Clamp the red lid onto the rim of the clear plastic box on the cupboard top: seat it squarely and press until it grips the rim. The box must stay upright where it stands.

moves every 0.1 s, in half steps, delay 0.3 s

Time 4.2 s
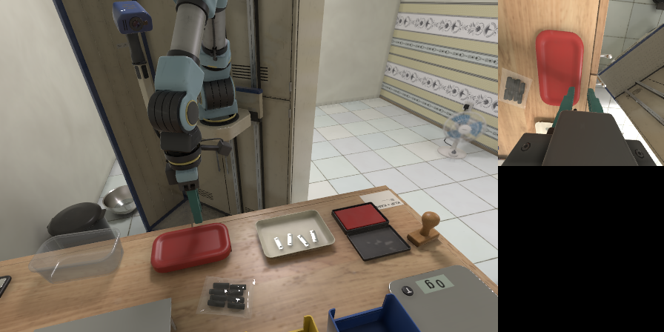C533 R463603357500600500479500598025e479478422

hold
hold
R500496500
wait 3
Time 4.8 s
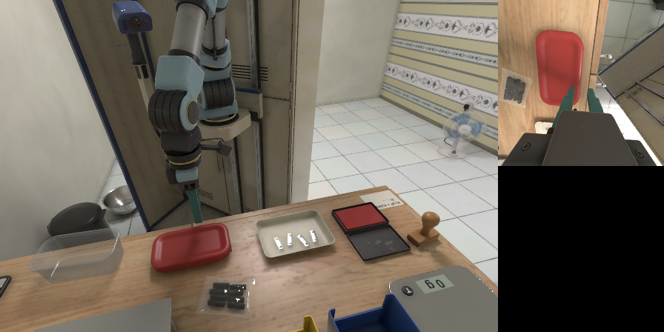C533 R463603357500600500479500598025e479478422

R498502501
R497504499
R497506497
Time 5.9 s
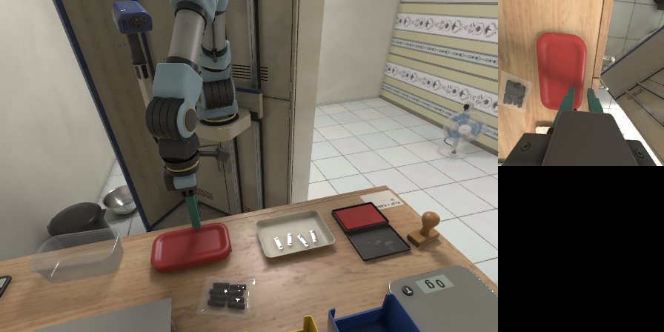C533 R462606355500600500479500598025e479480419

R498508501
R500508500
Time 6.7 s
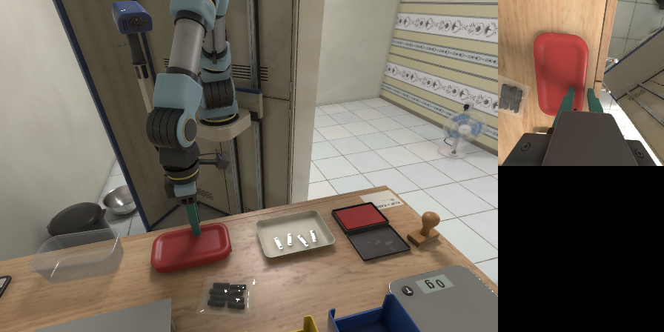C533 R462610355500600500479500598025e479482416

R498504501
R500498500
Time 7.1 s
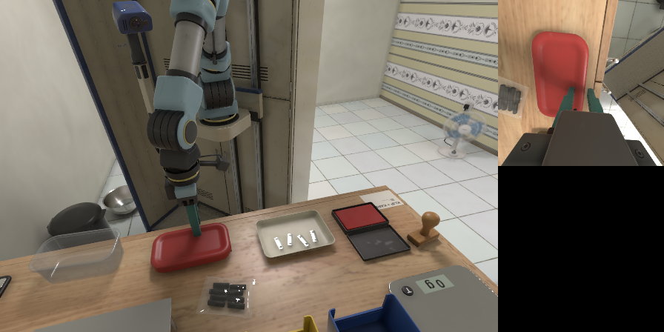C533 R462611355500600500479500598025e479482415

hold
hold
hold
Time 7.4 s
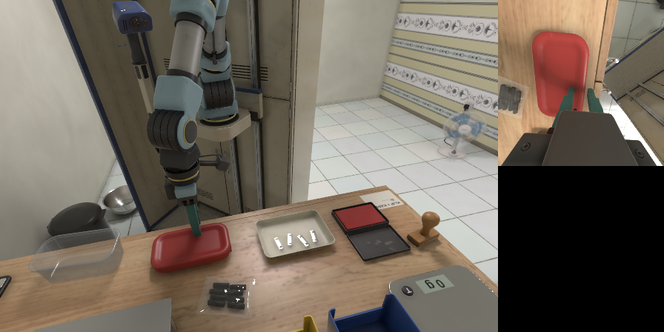C533 R462611355500600500479500598025e478482415

hold
R499498503500498500475
hold
R500498500500500500500
hold
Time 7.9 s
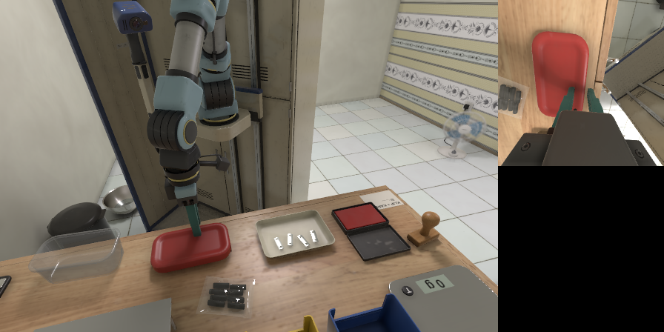C533 R462611355500600500479500598025e479482415

hold
hold
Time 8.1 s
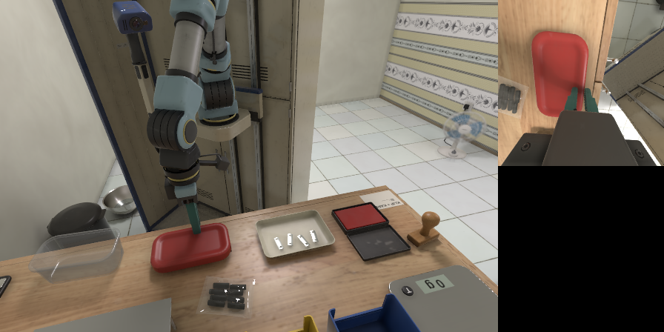C533 R462610355500600500478500598012e478482415

R499476503
R498450501
R490428497500502500500
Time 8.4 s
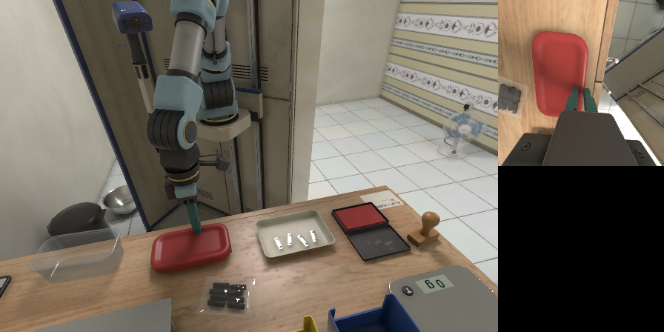C533 R462610355500600500478500598011e479482415

R477420492
R452432482500502500500
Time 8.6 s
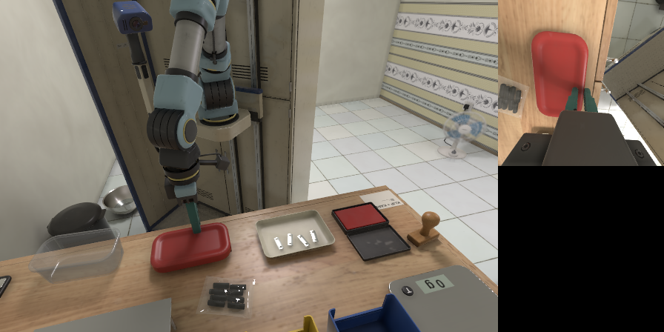C533 R462609355500600500478500598011e478482416

R429456474500504500500
R416482469500504500500
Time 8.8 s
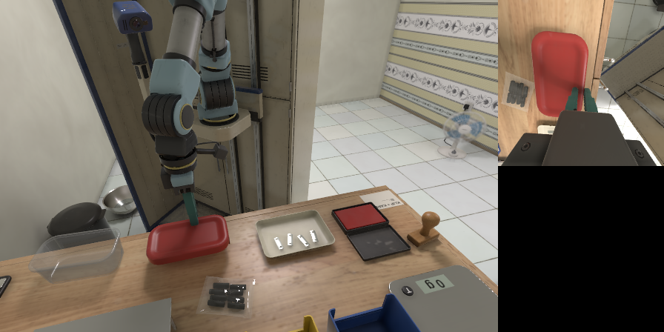C533 R461601354500600500479500598011e478479421

R411496466500504500500
R409502465500504500500
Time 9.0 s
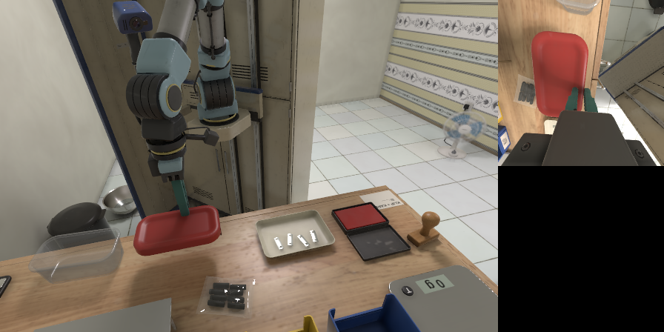C533 R456593352500600500480500598011e476477423

R411502465
R411502466498504501500
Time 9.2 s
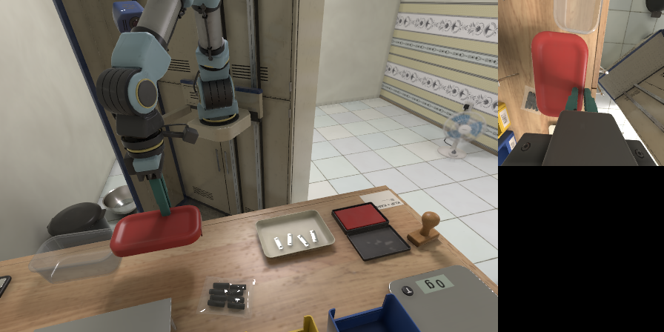C533 R447591349500600500481500598011e473479420

R412500468
R422500471500504500500
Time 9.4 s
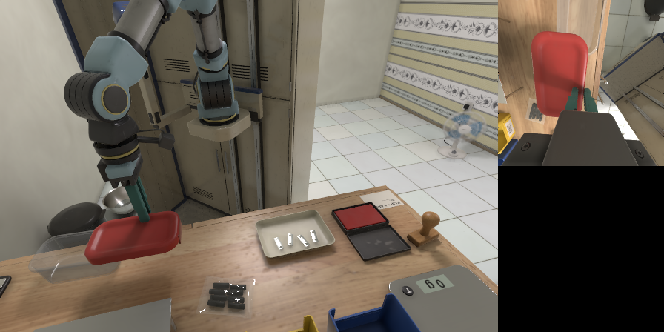C533 R437591345501600500483500598011e469481415

R437502476
R455500484
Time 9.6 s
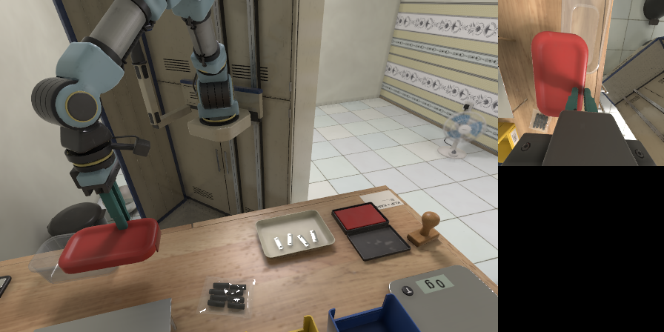C533 R427592341501600500484500599011e465485411

R472498490499502503500
R488500496
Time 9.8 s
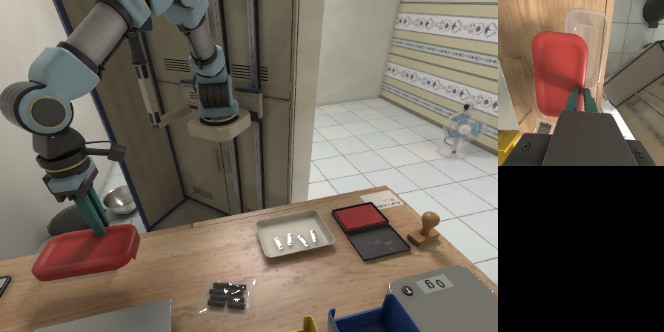C533 R418592338501600500485500599011e460488406

hold
hold
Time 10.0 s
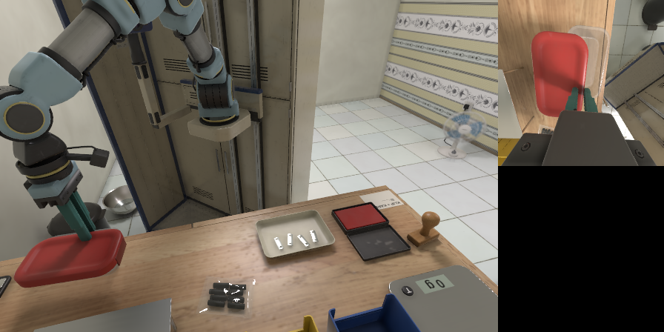C533 R413592336501600500486500599011e457490404

hold
hold
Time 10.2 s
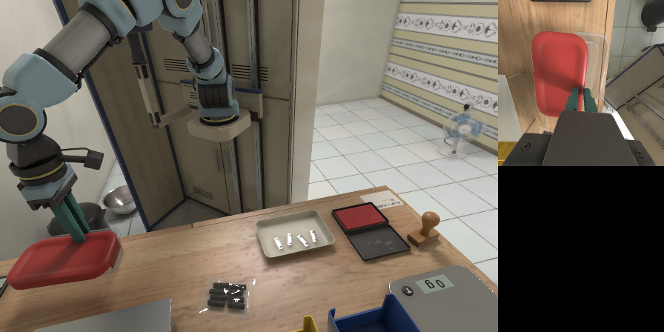C533 R411592335500600500486500599011e457491403

R494498517506498504500
R485498534510498509500
R483500539513498510500
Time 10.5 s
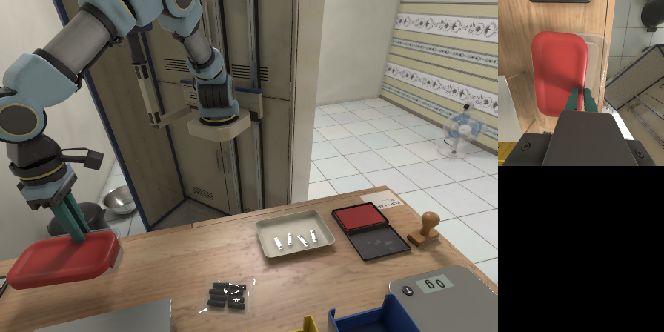C533 R411592335500600500487500599011e457491403

R486502536513498510500
R491502525510498509500
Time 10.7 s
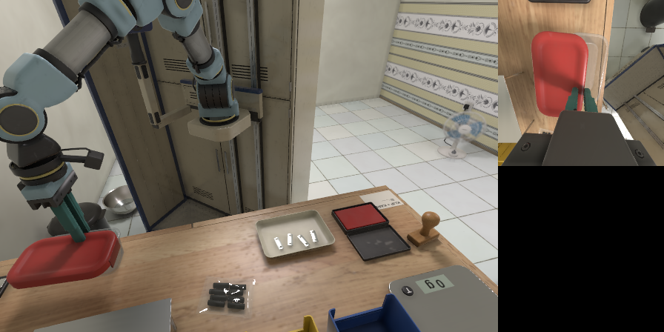C533 R411592337499600502486498599011e457491403

R494502517
R497502510503500503500
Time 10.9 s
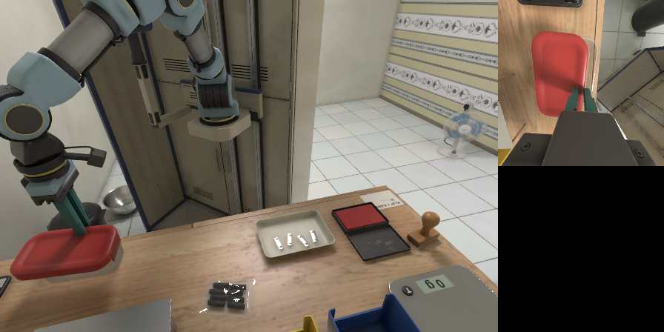C533 R409592341495600506485493599011e458490404

hold
R500498500
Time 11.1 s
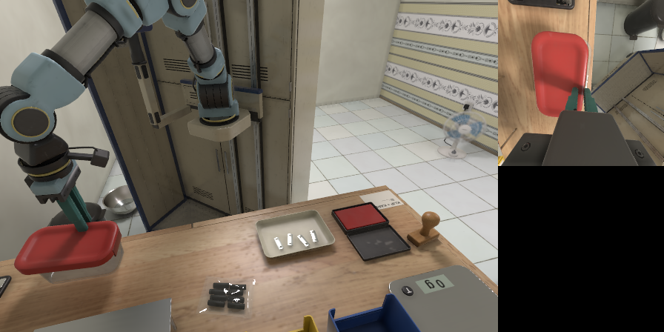C533 R408593344491599510485489598011e460490404

hold
R498498501
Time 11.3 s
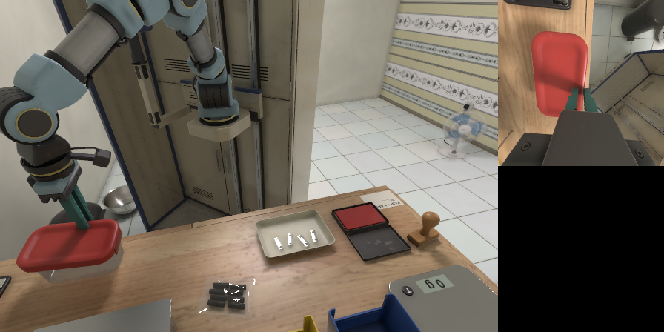C533 R407593345490599511485487598011e460490404

R496500501
R492500501
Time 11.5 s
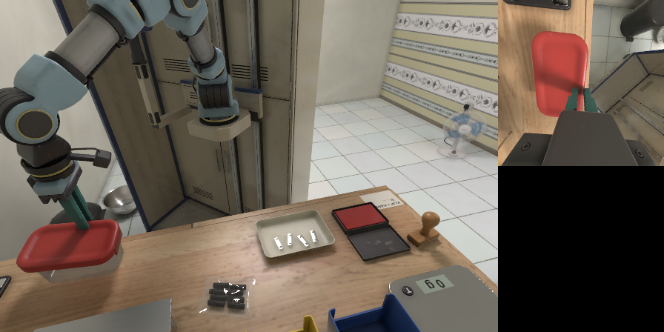C533 R407593345490599512485487598011e460491403

R490500502
R490500502
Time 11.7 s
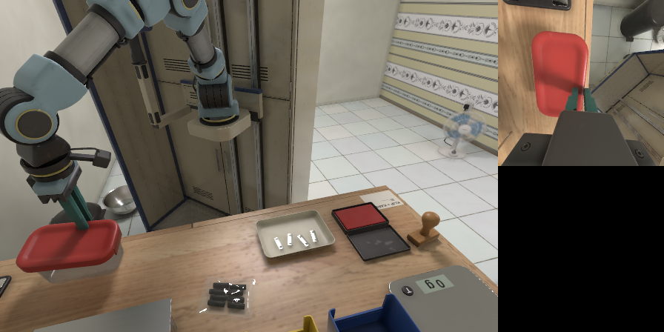C533 R407593345490599512485487598011e460491403

R494502502500500496500
R497502503501500491500
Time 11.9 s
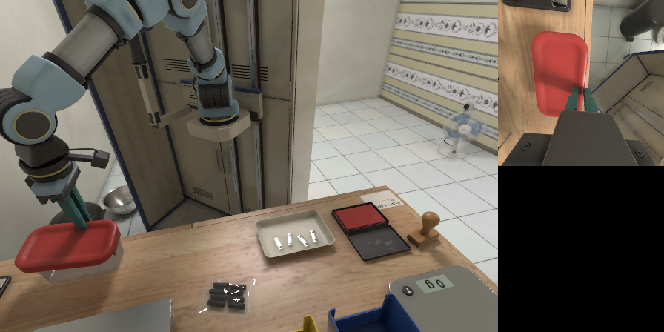C533 R406593345490599512485487598011e460491403

R499504503500500489500
R499504503501500491500
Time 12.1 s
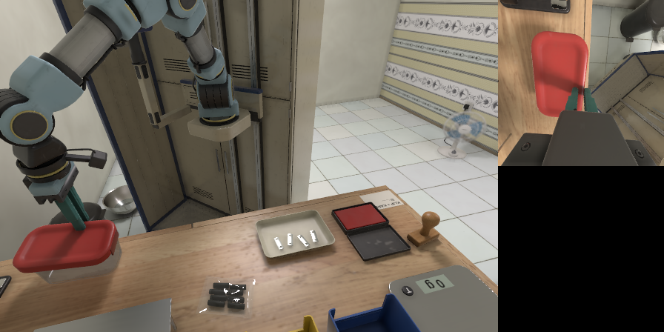C533 R405594345491599512485487598011e459491403

R500506504
R499506509501500497500
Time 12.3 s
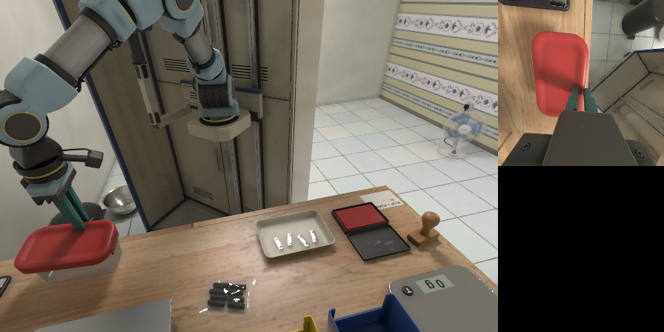C533 R405594345494599512485487598011e457492403

R500502511
R499500509
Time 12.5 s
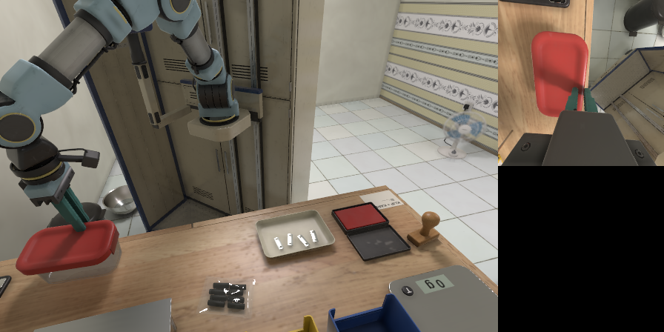C533 R405595345497599512484487598011e456492402

R500502506496500500500
R500506506491500499500
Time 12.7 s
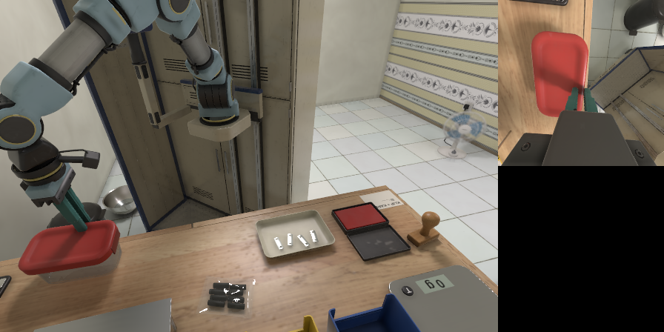C533 R405596346498599513484487598011e455492402

R500506506488500498500
R500506504487500499500
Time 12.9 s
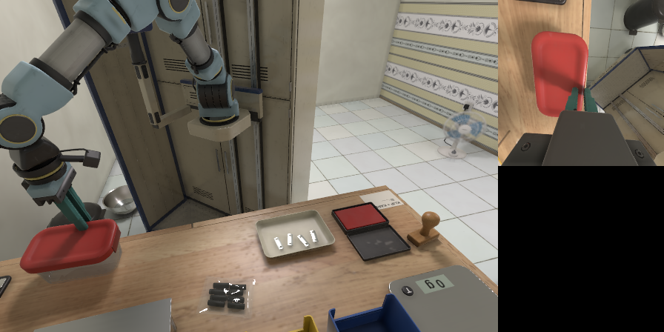C533 R405596347498599512484488598011e455492403

R497508503488500498500
R499508503490500497500
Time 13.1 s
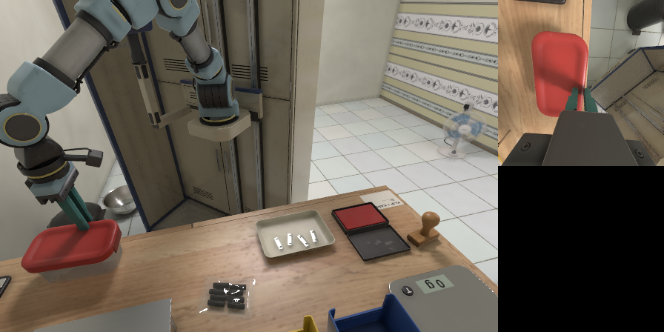C533 R405597348499600508484492598011e455491404

R499506503493500499500
R500504500
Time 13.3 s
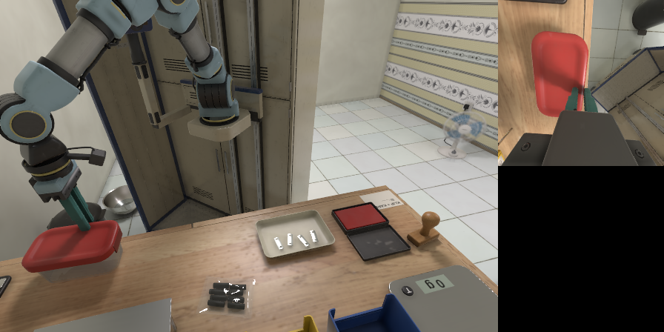C533 R405598348499600504484496599011e454489406

R500504500
R500504500
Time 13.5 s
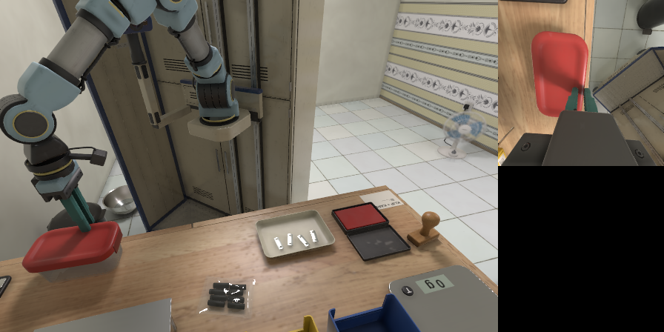C533 R405599348500600500484500599011e453488407

R501504502
R501504502
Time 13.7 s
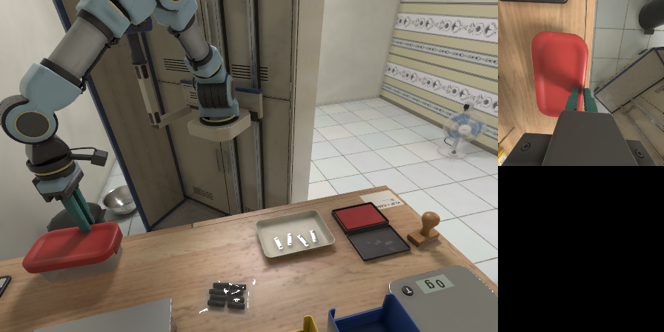C533 R405599348500600500484500599011e453488407

R501498502
hold
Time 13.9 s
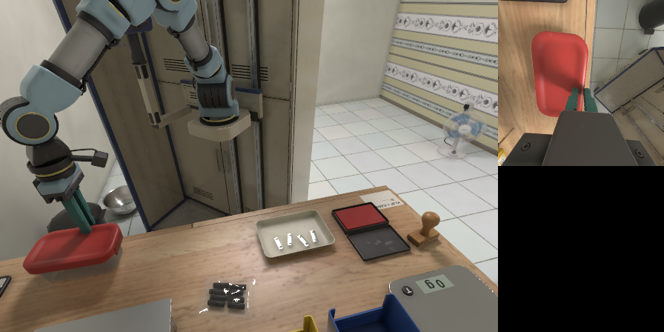C533 R405600348500600500484500599011e453488407

hold
hold
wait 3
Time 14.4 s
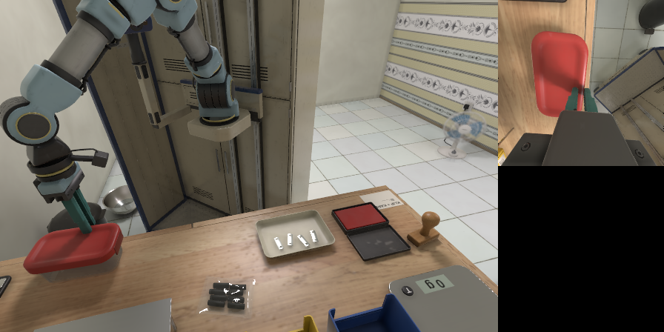C533 R405600348500600500484500599011e453488407

R500496500500500500510
hold
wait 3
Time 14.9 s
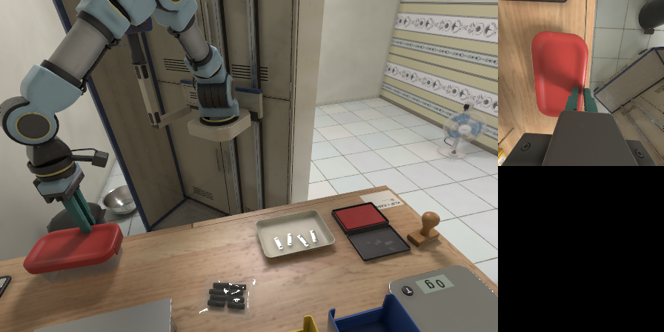C533 R405600348500600500484500599011e453488407

R500488500
R499478496
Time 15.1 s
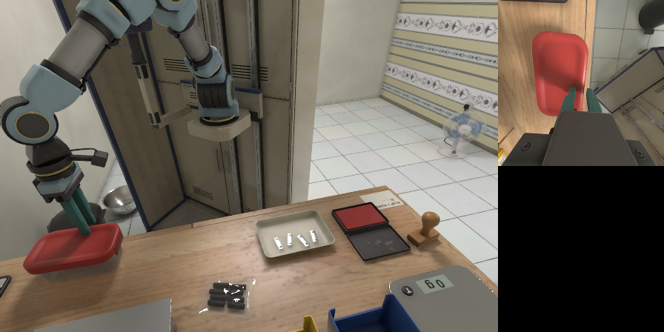C533 R405600348500600500484500599021e453488407

R497480486
R494486474
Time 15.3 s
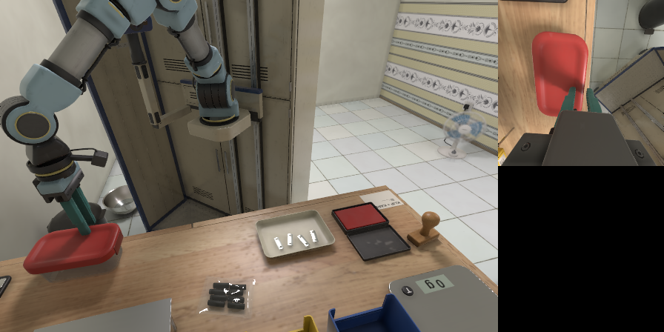C533 R405599348500600500484500599021e453488407

R494492468
R493498466
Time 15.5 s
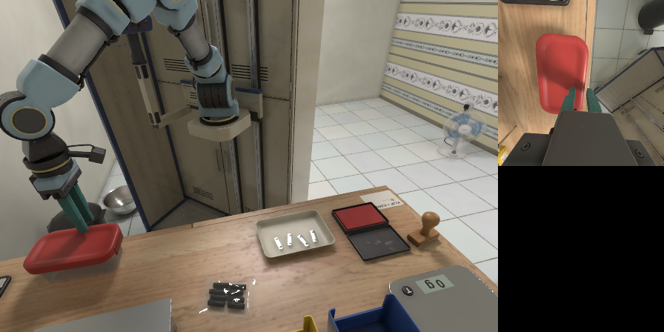C533 R404597347500600500484500599021e453488408

R492504469
R493510471
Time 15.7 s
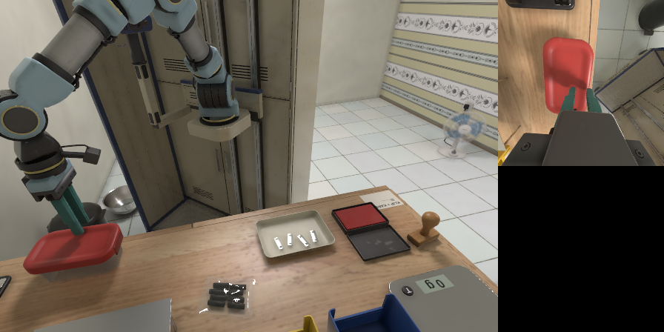C533 R404596344500600500484500599021e453489407

R495514483
R499518492
